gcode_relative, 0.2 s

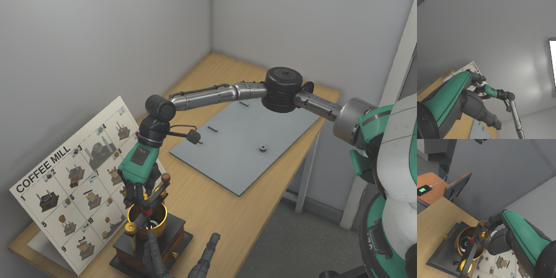R 609 -171 240, 2 0 -100, 48 87 2, 12, tips 15 33 124, 23 60 125, 5 60 125, -10 43 56, -22 41 51. L 499 57 395, -4 -98 17, -99 6 12, 96, tips 15 12 123, 21 -106 124, 4 -106 125, -13 -107 122, -28 -104 102. Base. Camera 448 534 1096, 1 -73 -69, -100 -1 0

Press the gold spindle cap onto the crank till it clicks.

T1 G91 G1 X-0.3 Y-2.7 Z-2.8 A0.0 B-0.4 C0.0 S0.0
